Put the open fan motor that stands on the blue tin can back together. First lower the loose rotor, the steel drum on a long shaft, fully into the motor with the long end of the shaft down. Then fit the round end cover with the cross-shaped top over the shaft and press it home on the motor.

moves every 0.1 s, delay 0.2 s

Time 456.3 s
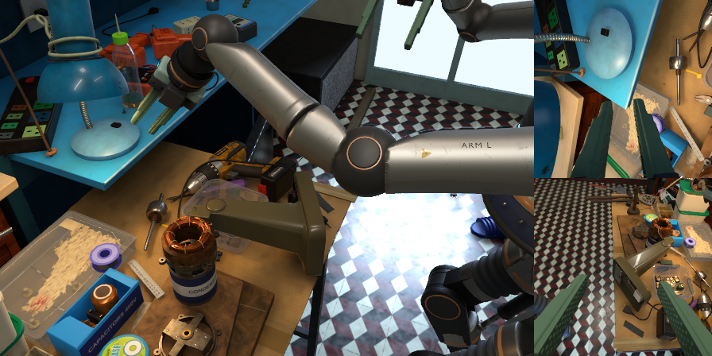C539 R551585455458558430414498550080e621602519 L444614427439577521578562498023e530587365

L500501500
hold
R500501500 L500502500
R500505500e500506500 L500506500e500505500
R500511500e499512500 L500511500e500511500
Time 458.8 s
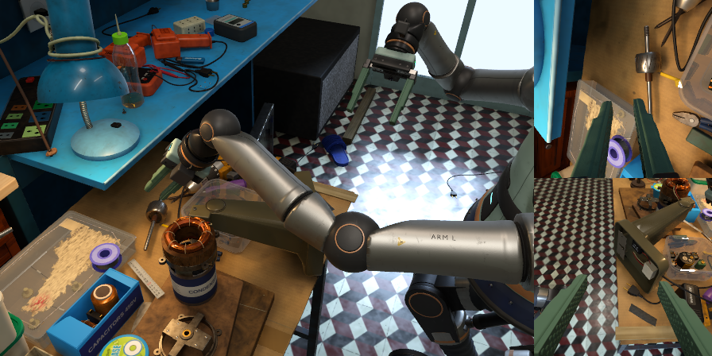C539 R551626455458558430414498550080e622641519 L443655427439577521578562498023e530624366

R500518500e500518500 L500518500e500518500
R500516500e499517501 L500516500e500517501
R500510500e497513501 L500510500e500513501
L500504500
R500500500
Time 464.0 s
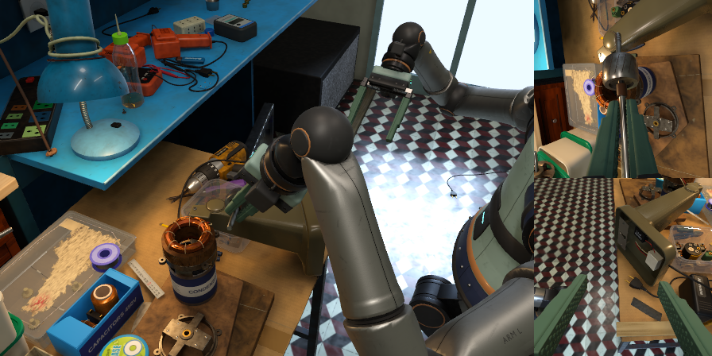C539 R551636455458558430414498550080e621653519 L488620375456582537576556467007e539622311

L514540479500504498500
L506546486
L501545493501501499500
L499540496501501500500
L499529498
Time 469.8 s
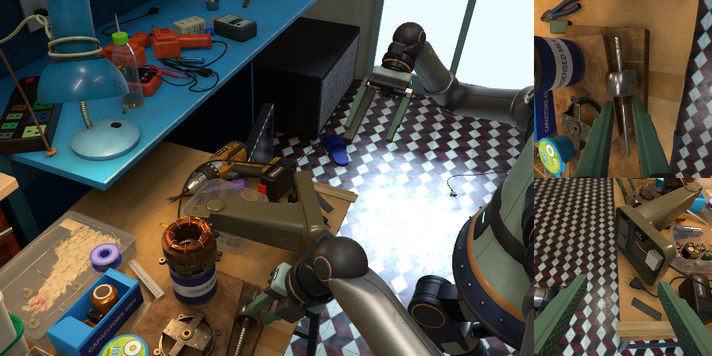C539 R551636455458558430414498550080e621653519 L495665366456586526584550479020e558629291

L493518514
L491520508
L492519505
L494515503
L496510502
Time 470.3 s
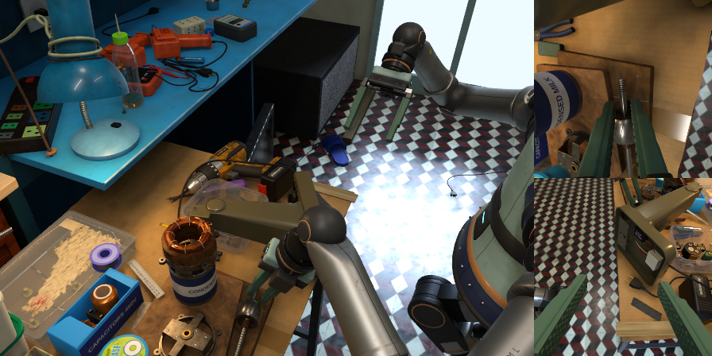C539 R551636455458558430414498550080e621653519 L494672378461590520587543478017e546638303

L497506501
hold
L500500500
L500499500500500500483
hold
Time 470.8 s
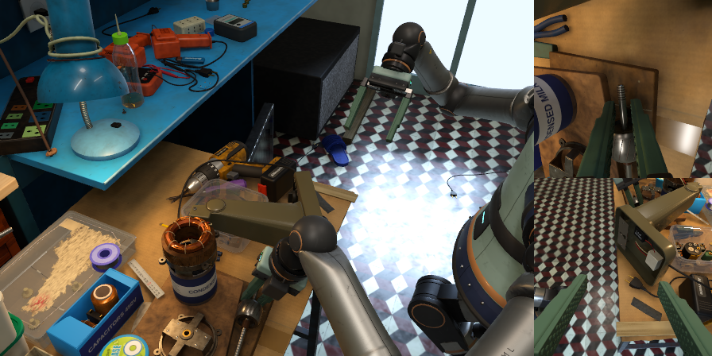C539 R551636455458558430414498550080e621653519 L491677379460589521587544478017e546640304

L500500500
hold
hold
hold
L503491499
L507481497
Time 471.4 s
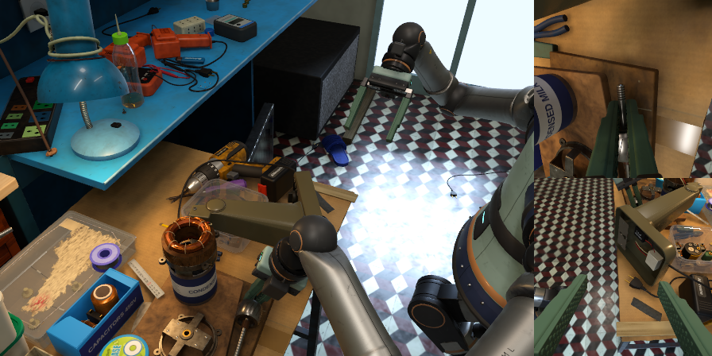C539 R551636455458558430414498550080e621653519 L491676379460589521587544478007e546640304

L512470495501499500500
L518462494502499500500
L522455495504498500500
L520451496506496499500
L510448498510493498500
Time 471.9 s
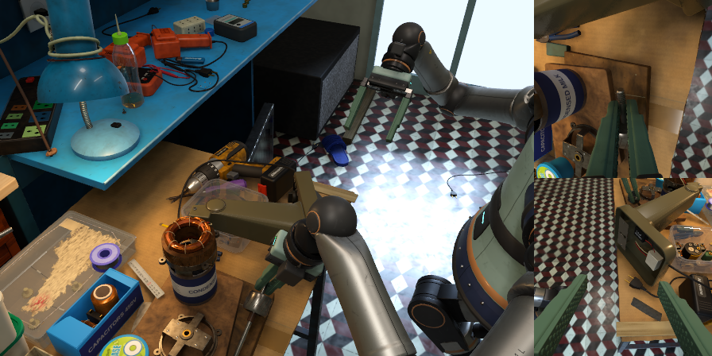C539 R551636455458558430414498550080e621653519 L498662377460589522588544481008e547636302

L498448501514491497500
L491450503516491497500
L490450504516491497500e492488508
L489450504516491497500
L489451504516491498500
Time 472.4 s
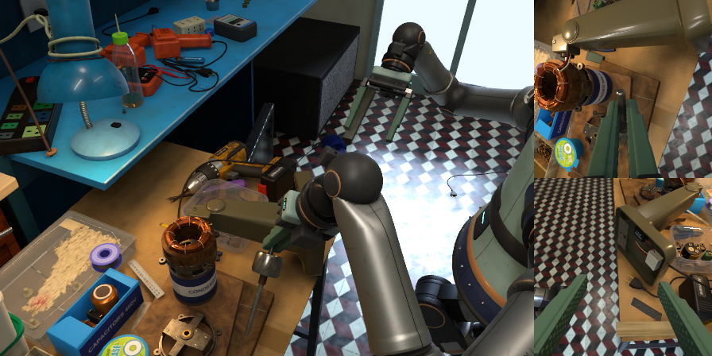C539 R551636455458558430414498550080e621653519 L500638377461585535591541501007e545630303

L488450504516490498500
L486452504516490497500
L483458505516490497500
L478463506516490498500
L473471508516491498500
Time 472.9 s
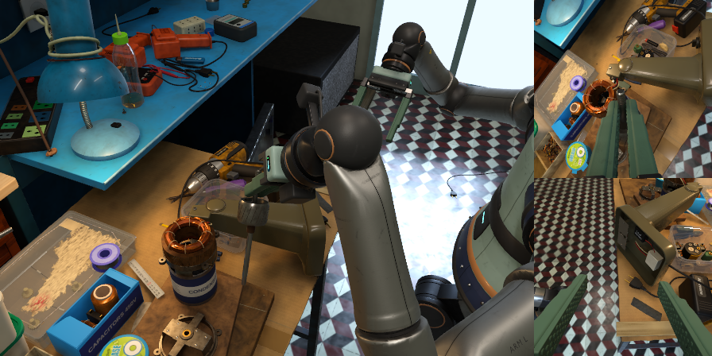C539 R551636455458558430414498550080e621653519 L492608379458573554590529531007e540623309

L468477509516491497500
L464484510516490497500
L462489511516490498500
L463496511515491498500
L469503509512493498500
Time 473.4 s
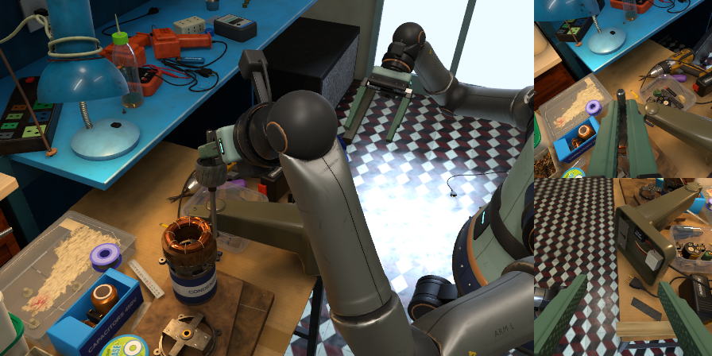C539 R551636455458558430414498550080e621653519 L478596383452559565585513551007e535620317

L481509505507495499500
L494512502503498500500
L499509500
hold
hold
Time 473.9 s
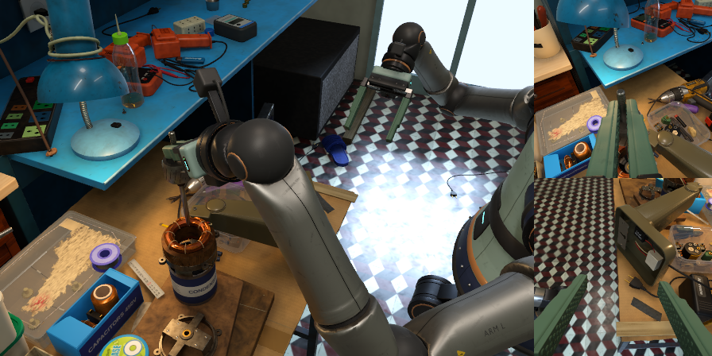C539 R551636455458558430414498550080e621653519 L464599388446549569579500562007e534624319

L501499500
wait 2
L501507500501500502500
L500516500503500503500
L500523499
L500525499
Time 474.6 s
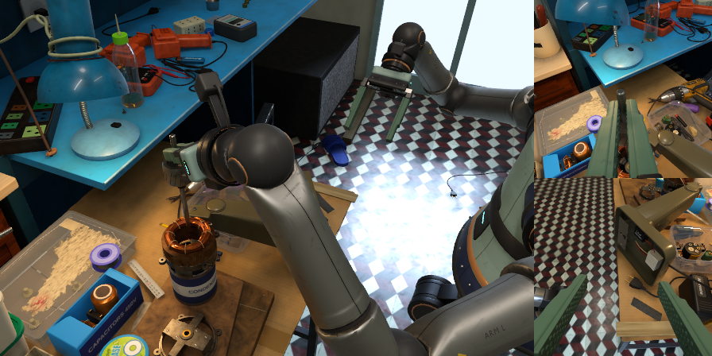C539 R551636455458558430414498550080e621653519 L464600387446548569579500562007e535626318

L500525500
L500525500
L500520500
L501513500
L501508500
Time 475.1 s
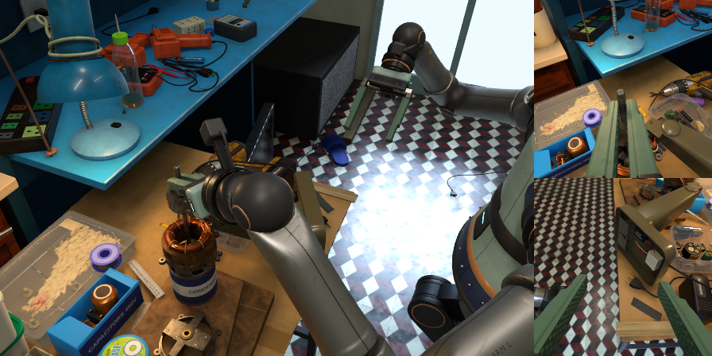C539 R551636455458558430414498550080e621653519 L464615387445545570579500562007e539635311

L500506500
L500503500
hold
hold
L500506500
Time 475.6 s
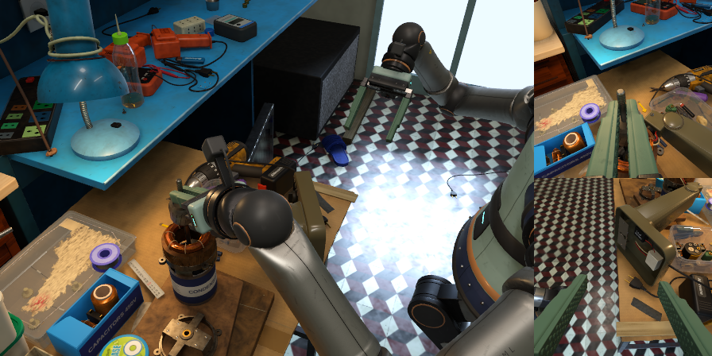C539 R551636455458558430414498550080e621653519 L464620387445545570579500562007e541637310

L500513500
L500517500
L500517500
L500519500
L500519500
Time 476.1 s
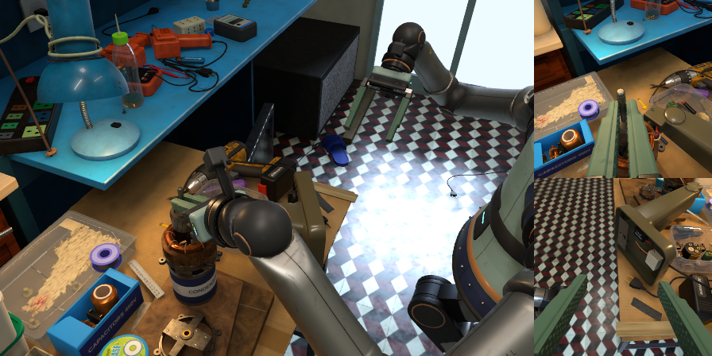C539 R551636455458558430414498550080e621653519 L464625387445545570579500562007e543639308

L500519500500500500500
L500517500
L500513500
L500509500
L499507500
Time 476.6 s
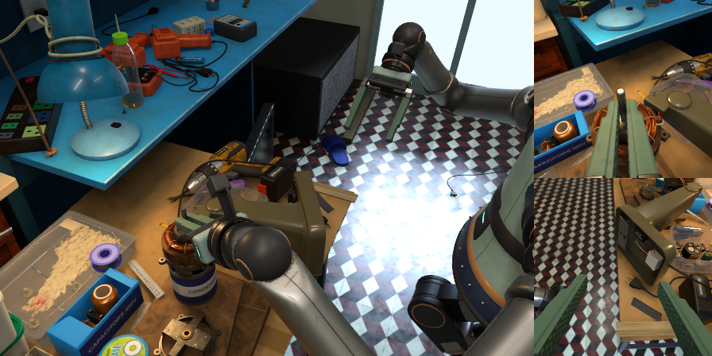C539 R551636455458558430414498550080e621653519 L464634387445545570579500562007e546642305

L499507500
hold
hold
hold
L500501500
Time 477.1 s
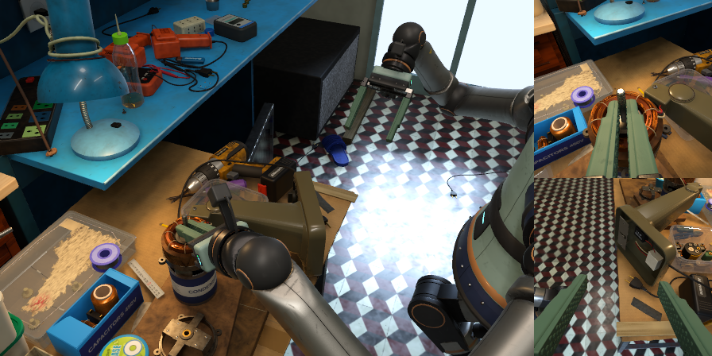C539 R551636455458558430414498550080e621653519 L464638387445545570579500562007e547643304

L499500500500500500510
L499500500500500500509
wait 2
L501498500500500500505
L504493497
L507486492499500500513
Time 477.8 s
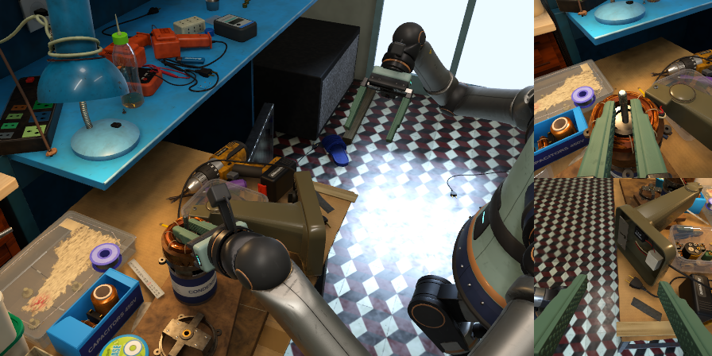C539 R551636455458558430414498550080e621653519 L464638387445545570579500562016e547643304

L509479484498500498500
L510477478496501497508
L507485475492502494500
L503495474488503492506
L501502475486503491500
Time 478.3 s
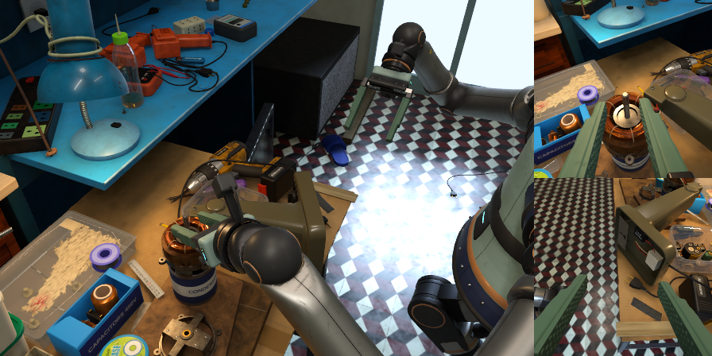C539 R551636455458558430414498550080e621653519 L468630381446548569579500561038e548638301

L501503473486503490507
L501504473486503490500
L501507474486503491506
L501515474486503491500
L500524475486502490503
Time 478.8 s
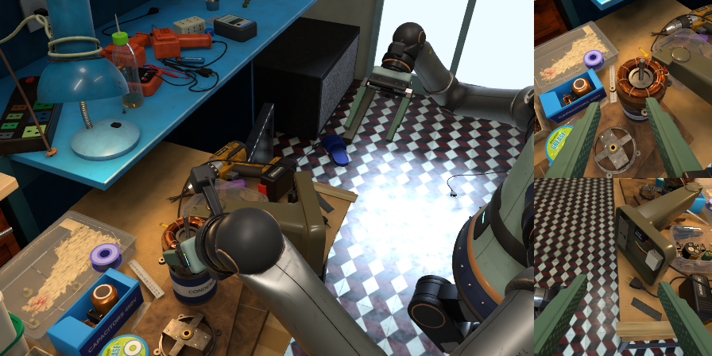C539 R551636455458558430414498550080e621653519 L469629366460572557583501556051e543631306

L499535480488502492500
L499542486491502494500
L498543490493501495500
L498536495495501497500
L499526498
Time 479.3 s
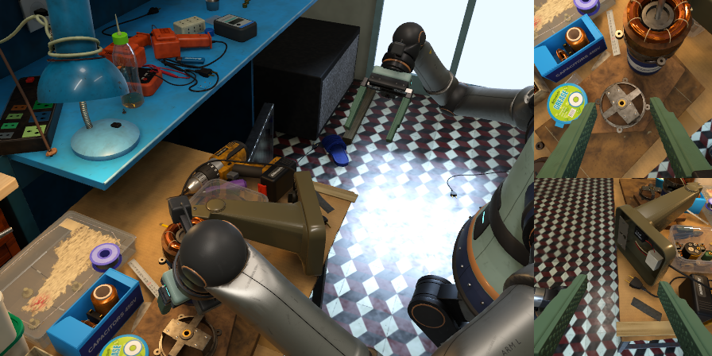C539 R551636455458558430414498550080e621653519 L469645355475588540585500552060e541630309

L500517498499500499503
L500508499
hold
hold
hold
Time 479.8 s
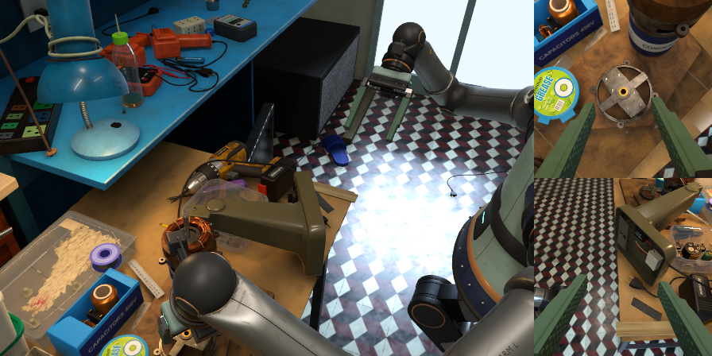C539 R551636455458558430414498550080e621653519 L469657353479591536586500551063e542633308

hold
L499506503
L497513505500500501497
L496519507
L495522509
L495521508
L496517507
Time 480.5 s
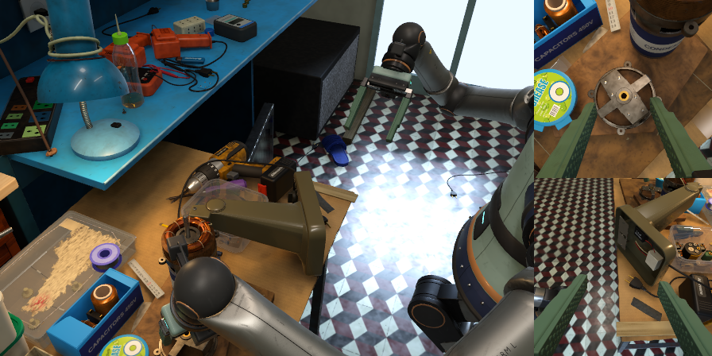C539 R551636455458558430414498550080e621653519 L467662355478591536586500551060e542635308

L497512505
L498508503
L499505502
hold
hold
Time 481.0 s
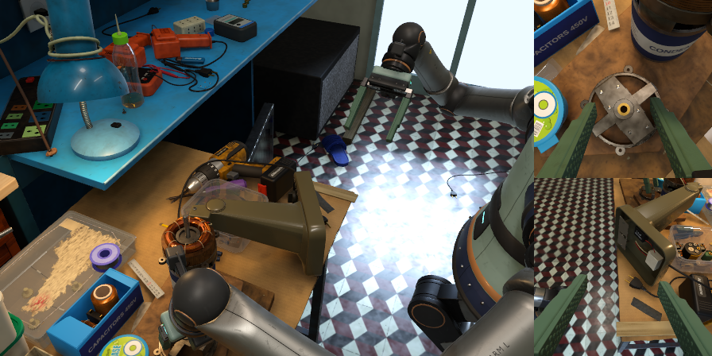C539 R551636455458558430414498550080e621653519 L465670358478591536586500551060e541638309

L500503501499500500460
L500502500499500500460
L500499500500500500460
L500500500500500500460
L500500500500500500490
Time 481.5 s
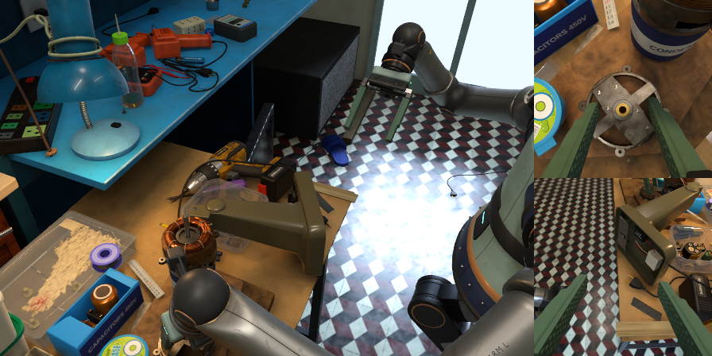C539 R551636455458558430414498550080e621653519 L465671359478591536586501551055e541639310

L500500500500500500490
L500500500501500500490
hold
hold
hold
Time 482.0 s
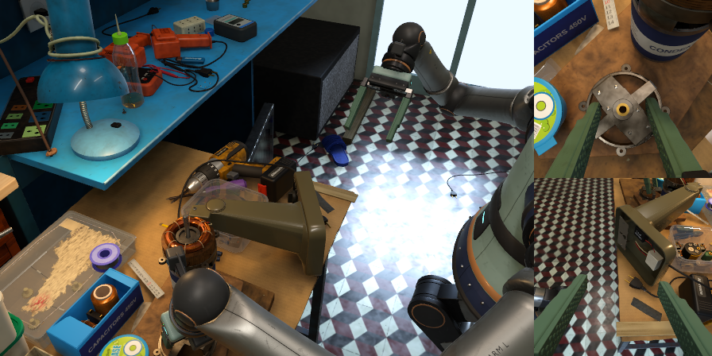C539 R551636455458558430414498550080e621653519 L466671358478591536586500551050e541638310

hold
L500492500
L500483500
L500471500
L500461500500499500500
L500455500500497500500
L500451500500496500500
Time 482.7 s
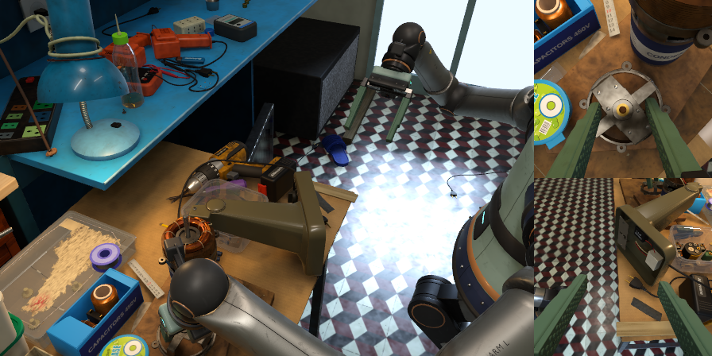C539 R551636455458558430414498550080e621653519 L466666358478591536586500551050e540636311

L499450500500495500500
L499450500500495500500
L500450504500494500500
L500453510500494500500
L500463524500493500500e494473520
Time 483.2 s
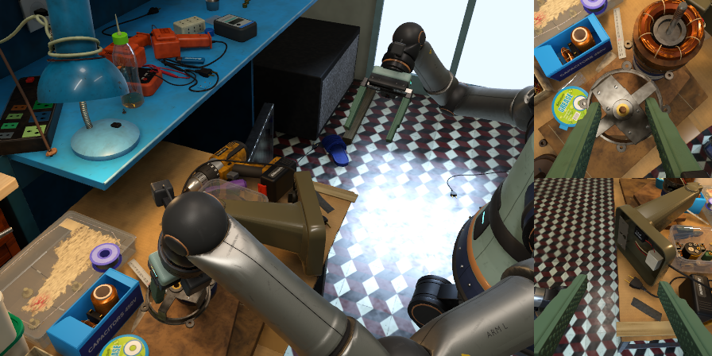C539 R551636455458558430414498550080e621653519 L465638358476591535582500557050e535624317

L500474538500492500500e496475519
L500487546500493501500
L501497547500494500500
L500508540500496500500
L500514529500497500500
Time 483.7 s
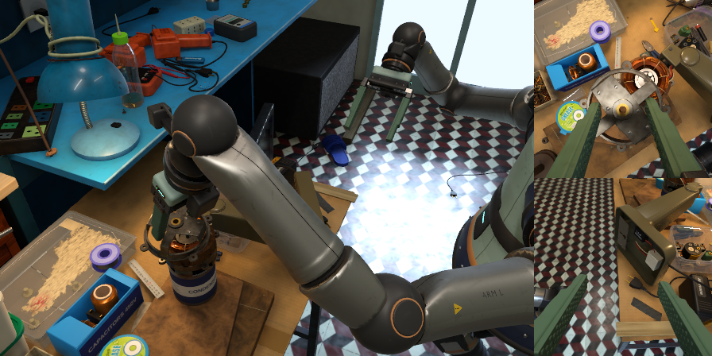C539 R551636455458558430414498550080e621653519 L465620373471591531574500568050e532611329

L500517514
L500514504
L500508500
L500502499
hold
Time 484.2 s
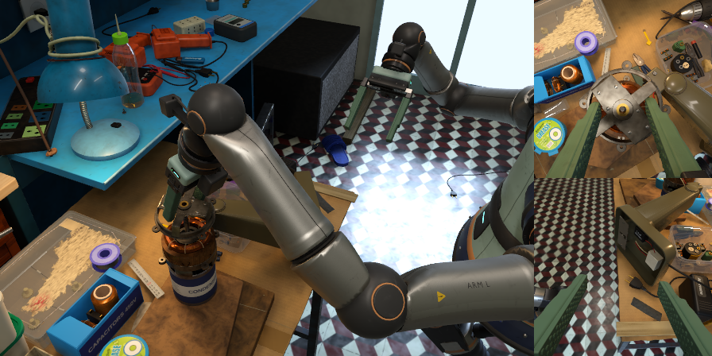C539 R551636455458558430414498550080e621653519 L466626387470591529570500571049e530615334

hold
L500500500498500499500
L500501500495500497500
L500501500493501496500
L500500499493501497500
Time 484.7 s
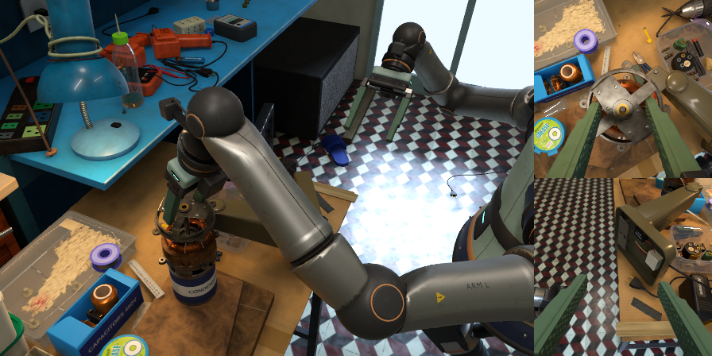C539 R551636455458558430414498550080e621653519 L465628386471592528570501571049e530615334

L500501499495501498500
L500504499497500499500
L500507500499500499500
L500508500
L500510500
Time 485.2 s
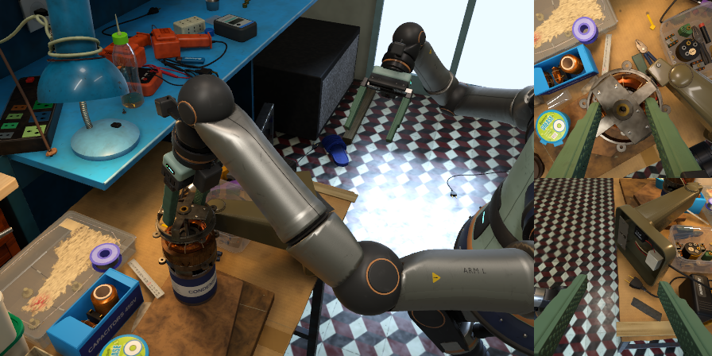C539 R551636455458558430414498550080e621653519 L465629386476595519571504570049e529611340

L500511500
L500513500
L500512500
L500509500
L500507500
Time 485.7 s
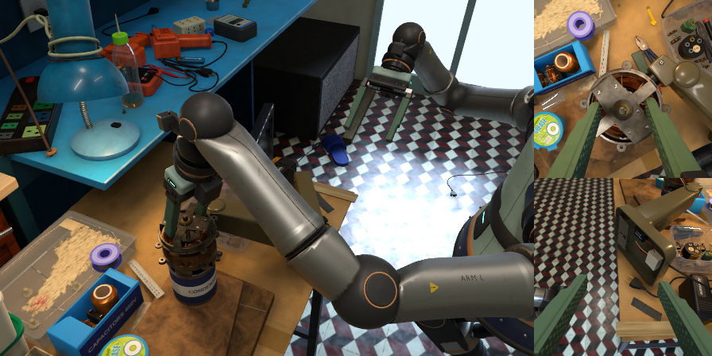C539 R551636455458558430414498550080e621653519 L465635386476595519571504570049e529615337

L500506500
L500506500
hold
hold
L500503500
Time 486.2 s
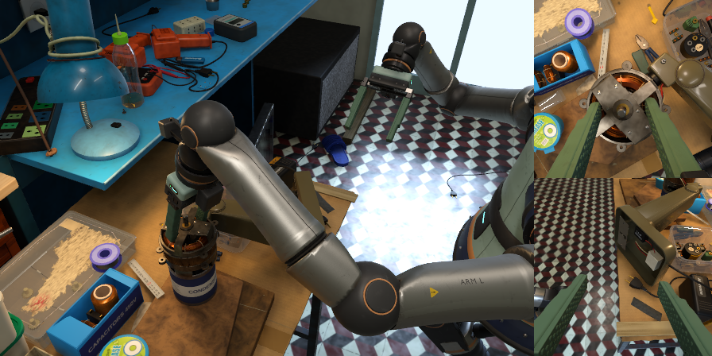C539 R551636455458558430414498550080e621653519 L465638386476595519571504570049e529617336

L500500500
L500499500
L500498500
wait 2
L500499500500500500513
L500498499500500500514
L502491498
L504482497501500499503
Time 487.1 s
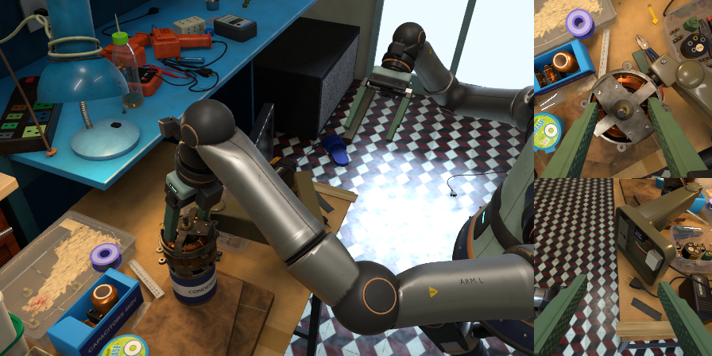C539 R551636455458558430414498550080e621653519 L465637386475595519571505570056e529617336

L506469496
L507461495500500500504e504472505
L508459495e506468505
L507461495e507469507
L504471497e506477508
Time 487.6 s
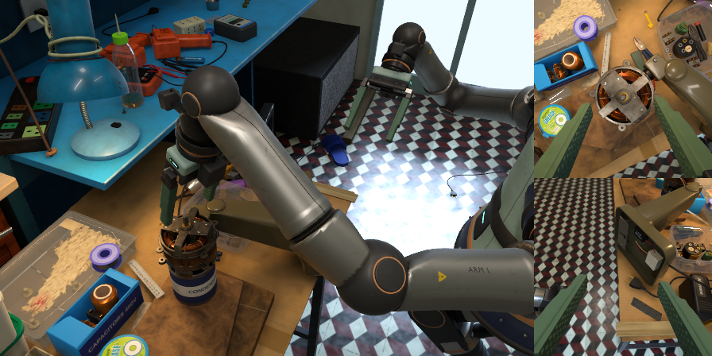C539 R551636455458558430414498550080e621653519 L468622384476595519571504570070e530609338

L503481498
L501492499
L500498499
hold
hold
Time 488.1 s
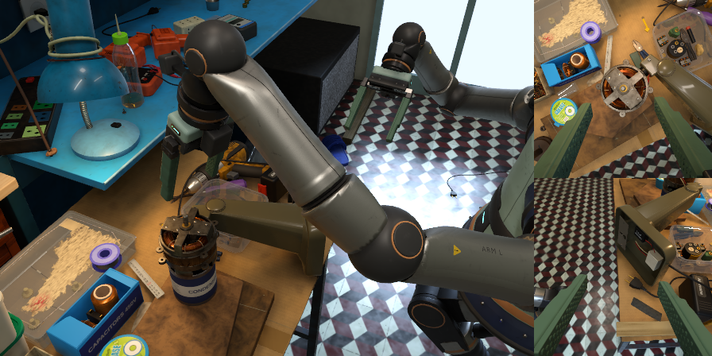C539 R551636455458558430414498550080e621653519 L470611383476595519571504570070e532598341

hold
hold
hold
hold
hold
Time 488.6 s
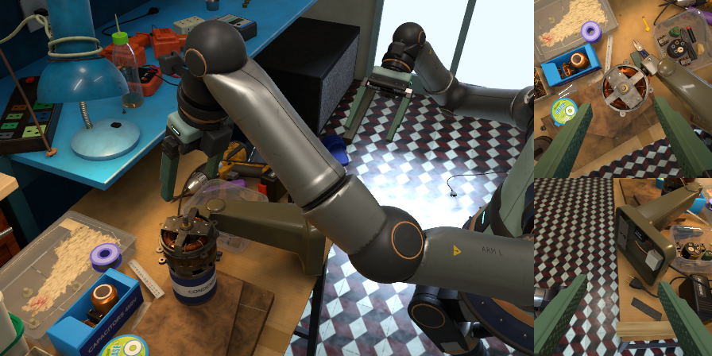C539 R551636455458558430414498550080e621653519 L470611382476595519571504570070e532598341

hold
hold
hold
hold
hold
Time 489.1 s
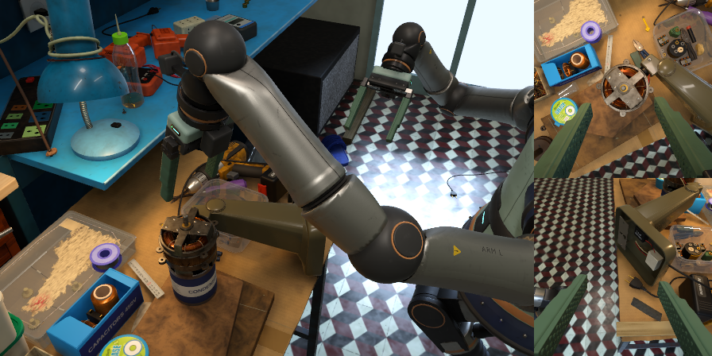C539 R551636455458558430414498550080e621653519 L470611382476595519571504570070e532598341

done
